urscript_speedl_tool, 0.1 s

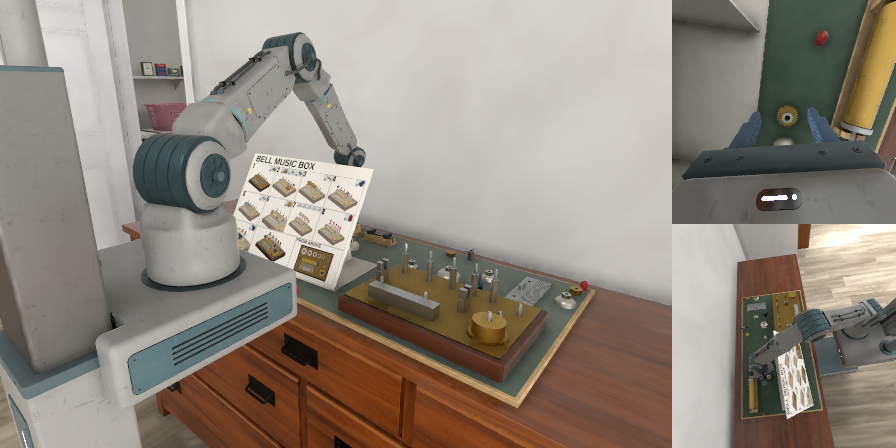R -18 396 1193, -25 96 12, 42 0 91, 67. Base. Camera 462, 0 31 95, 100 0 0

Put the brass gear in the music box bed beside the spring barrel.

speedl(in_tool([-0.023, 0.012, 0.031, 0.00, 0.00, 0.00]), a=5)
rq_move(99)
set_base([0.000, 0.000, 0.00])
